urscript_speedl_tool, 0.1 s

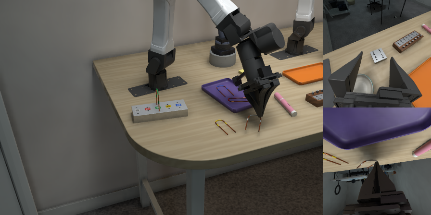R 254 542 856, 26 78 -56, 91 -1 42, 1. L 656 489 1063, -15 48 -86, -94 20 27, 75. Camera 571, -2 51 86, 100 4 0

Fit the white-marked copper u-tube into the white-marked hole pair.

speedl(in_tool([-0.059, -0.094, -0.154, -0.18, 0.10, 0.52]), a=5) # right
rq_move(255) # right
speedl(in_tool([0.002, 0.002, 0.002, 0.00, 0.00, 0.00]), a=5) # left
rq_move(0) # left
